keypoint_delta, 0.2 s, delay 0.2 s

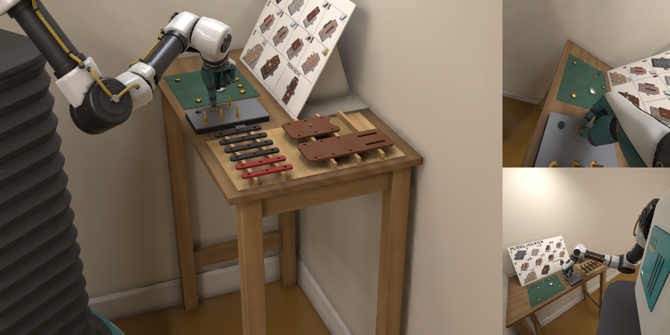R -121 813 1758, 0 100 0, 2 0 100, 0, tips 15 38 125, 16 55 126, 7 44 71, -9 41 63, -21 39 57. Base. Camera 851, -2 50 87, 100 4 0

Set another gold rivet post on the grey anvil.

R500501500500500496500500505t500494500i499505500m500500500r500500501l500500500
